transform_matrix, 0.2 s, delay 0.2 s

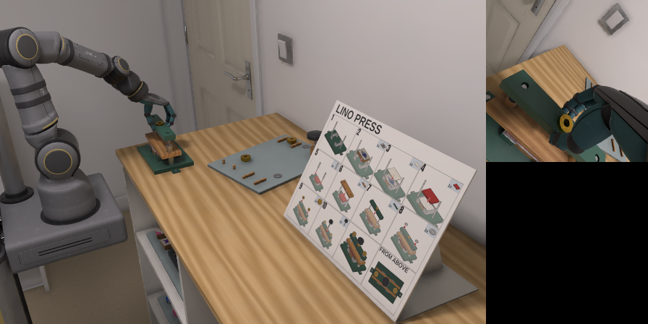R 368 189 1053, -1 -1 -100, 100 -1 -1, 28, tips 13 19 104, 20 60 105, 5 60 105. Base. Camera -3 -1328 1652, 34 83 -43, 91 -41 -7
matrix: 0.012 1.000 -0.007 0.368 1.000 -0.012 -0.007 0.189 -0.007 -0.007 -1.000 1.053; gripper: 0.028; thumb: 0.013 0.019 0.104; index: 0.020 0.060 0.105; middle: 0.005 0.060 0.105
base: 0.000 0.000 0.000

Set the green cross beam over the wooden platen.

matrix: 0.012 1.000 -0.008 0.368 1.000 -0.012 -0.006 0.189 -0.006 -0.008 -1.000 1.034; gripper: 0.013; thumb: 0.016 0.050 0.092; index: 0.018 0.043 0.100; middle: 0.004 0.044 0.099
